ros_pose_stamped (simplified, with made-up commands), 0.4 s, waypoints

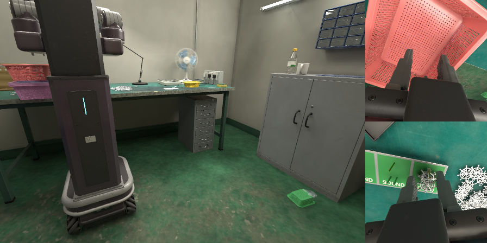R 514 -91 801, -1 -1 -100, 37 -93 0, 34. L 328 241 1013, -1 0 -100, 19 -98 0, 43. Base. Camera -1107 -64 963, 84 -43 -32, -45 -89 2
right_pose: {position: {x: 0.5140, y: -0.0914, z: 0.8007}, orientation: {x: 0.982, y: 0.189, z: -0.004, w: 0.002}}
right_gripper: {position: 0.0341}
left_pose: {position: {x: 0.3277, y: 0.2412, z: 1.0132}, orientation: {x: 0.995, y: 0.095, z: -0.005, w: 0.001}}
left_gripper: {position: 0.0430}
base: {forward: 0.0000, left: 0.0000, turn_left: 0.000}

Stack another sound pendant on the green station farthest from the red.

right_pose: {position: {x: 0.5139, y: -0.0911, z: 0.7906}, orientation: {x: 0.982, y: 0.189, z: -0.004, w: 0.002}}
right_gripper: {position: 0.0282}
left_pose: {position: {x: 0.3277, y: 0.2413, z: 1.0132}, orientation: {x: 0.995, y: 0.095, z: -0.005, w: 0.001}}
base: {forward: 0.0001, left: 0.0000, turn_left: 0.000}
